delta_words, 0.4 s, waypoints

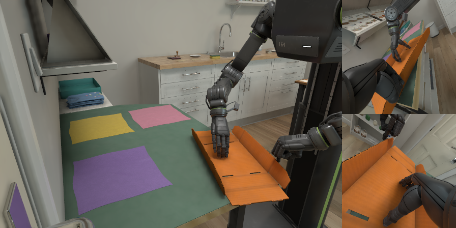R 188 420 710, 0 100 2, -1 2 -100, 81, tips 13 -10 103, 18 89 104, 3 90 105, -10 90 102, -24 88 86. L 337 390 579, -23 97 12, 86 26 -43, 0, tips 18 -37 67, 15 -41 105, 5 -36 62, -8 -33 56, -19 -33 51. Base. Camera 435, 0 37 93, 100 1 0

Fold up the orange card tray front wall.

R right 2 down 9 away 3 tipaway 2 tipright 1t500500500i499499500m503495502r500500500l500500500 L left 14 down 2 away 26 tipleft 1t500500500i500500500m500500500r500500500l500500500 B500500500
